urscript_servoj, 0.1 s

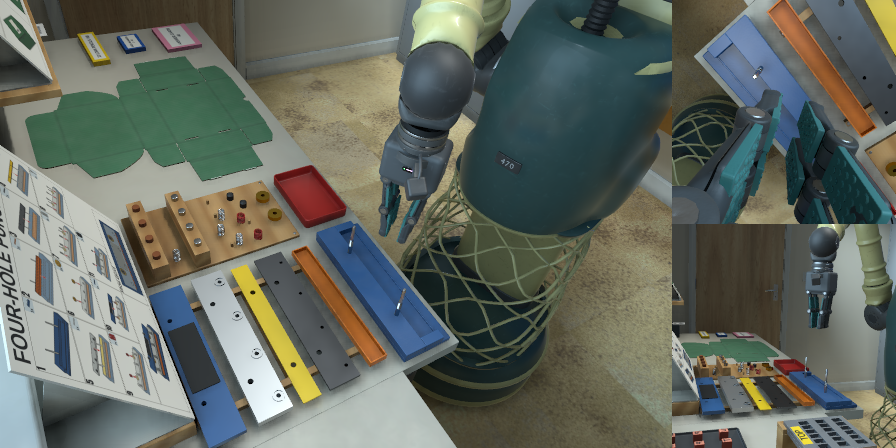R joints 159 0 29 105 -12 -57 13, 644 27 236, 0 0 -100, 35 -93 0, 16. Torso joints 441. Base. Camera 1132 301 756, -55 -45 -70, -70 71 11
servoj([2.7666, -0.0070, 0.5020, 1.8268, -0.2046, -0.9914, 0.2251])
rq_move(219)
set_torso([0.441])
set_base([0.000, 0.000, 0.0000])

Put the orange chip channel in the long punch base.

servoj([2.7363, 0.0221, 0.5142, 1.8402, -0.2583, -0.9714, 0.1270])
